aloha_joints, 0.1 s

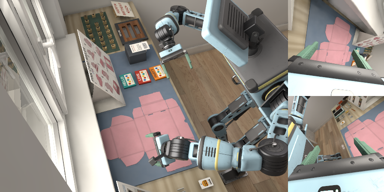R joints 97 63 -54 125 -52 57 -16, 399 -117 283, -7 89 -45, 92 -12 -37, 110. L joints 146 44 -122 86 -49 43 30, 646 206 214, 34 -54 -77, 0 -82 58, 110. Torso joints 360. Base. Camera 812 767 1326, -15 -60 -79, -95 30 -4
[2.552, 0.776, -2.136, 1.504, -0.851, 0.751, 0.519, 1.00, 1.701, 1.095, -0.937, 2.186, -0.902, 0.996, -0.278, 1.00, 0.360, 0.000, 0.000, 0.000]

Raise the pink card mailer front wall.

[2.550, 0.776, -2.135, 1.503, -0.850, 0.751, 0.517, 1.00, 1.786, 1.035, -1.036, 2.164, -1.040, 1.153, -0.287, 1.00, 0.360, 0.000, 0.000, 0.000]
